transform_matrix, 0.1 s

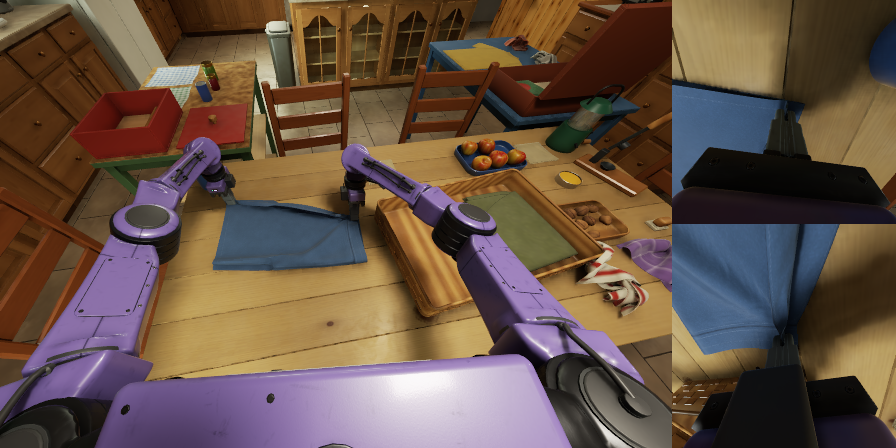R 581 -95 29, -24 -1 -97, 97 4 -24, 3. L 677 344 29, 1 0 -100, 100 4 1, 3. Base. Camera 121 -4 653, 57 -4 -82, -6 -100 0
right matrix: -0.037 0.970 -0.238 0.581 0.999 0.037 -0.005 -0.095 0.004 -0.238 -0.971 0.029; gripper: 0.003
left matrix: -0.036 0.999 0.011 0.677 0.999 0.036 -0.001 0.344 -0.002 0.011 -1.000 0.029; gripper: 0.003
base: 0.000 0.000 0.000

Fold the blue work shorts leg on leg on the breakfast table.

right matrix: -0.037 0.970 -0.239 0.581 0.999 0.037 -0.006 -0.096 0.003 -0.239 -0.971 0.029; gripper: 0.035
left matrix: -0.036 0.999 0.002 0.677 0.999 0.036 -0.001 0.344 -0.001 0.002 -1.000 0.030; gripper: 0.036
